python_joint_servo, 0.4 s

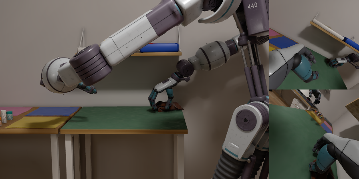R joints 67 61 -88 106 47 -26 10, 615 -237 798, 16 -4 -99, 65 76 8, 45, tips 21 25 153, 30 91 154, 6 91 154. L joints 50 49 -48 78 130 -57 -16, 678 201 936, -40 -79 -47, -88 47 -4, 34, tips 21 -31 153, 30 -85 155, 6 -85 154. Torso joints 541. Base. Camera -784 1398 1202, 69 -71 -14, -72 -70 -1
right.servo_j([1.161, 1.072, -1.530, 1.851, 0.828, -0.454, 0.167])
right.gripper.move(0.045)
right.move_thumb(0.021, 0.025, 0.153)
right.move_index(0.030, 0.091, 0.154)
right.move_middle(0.006, 0.091, 0.154)
left.servo_j([0.876, 0.849, -0.837, 1.364, 2.275, -0.987, -0.286])
left.gripper.move(0.034)
left.move_thumb(0.021, -0.031, 0.153)
left.move_index(0.030, -0.085, 0.155)
left.move_middle(0.006, -0.085, 0.154)
torso.move(0.541)
base.move(0.000, 0.000, 0.000)

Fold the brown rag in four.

right.servo_j([1.242, 1.050, -1.602, 1.773, 1.005, -0.459, -0.006])
left.servo_j([0.876, 0.849, -0.837, 1.366, 2.275, -0.987, -0.286])
left.move_index(0.030, -0.085, 0.154)
